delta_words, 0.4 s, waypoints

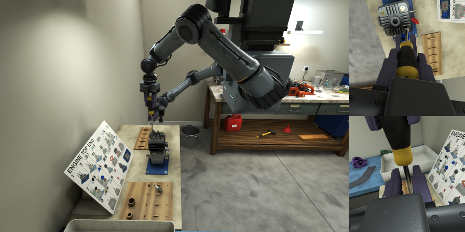R -126 466 865, -19 0 -98, -98 0 19, 20. L -127 381 867, -1 100 -3, -92 0 40, 30. Base. Camera 772, 0 46 89, 100 0 0

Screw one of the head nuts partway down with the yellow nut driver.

R right 0 tipaway 0 close 13 L down 2 near 4 tipaway 1 cw 46 tipright 2 close 12 B500500500
